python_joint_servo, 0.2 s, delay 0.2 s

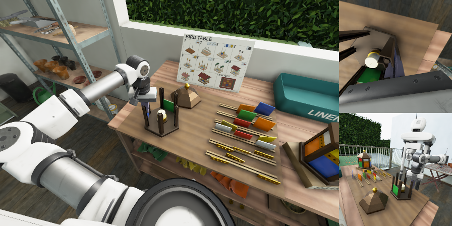R joints -82 96 85 112 83 92 139, 653 202 103, 0 0 -100, -19 98 0, 2. Torso joints 637. Base. Camera 247 14 576, 65 12 -75, 18 -98 0
arm.servo_j([-1.437, 1.680, 1.490, 1.948, 1.440, 1.603, 2.434])
arm.gripper.move(0.002)
torso.move(0.637)
base.move(0.000, 0.000, 0.000)

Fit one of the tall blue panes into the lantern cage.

arm.servo_j([-1.436, 1.675, 1.499, 1.948, 1.447, 1.598, 2.435])
arm.gripper.move(0.020)
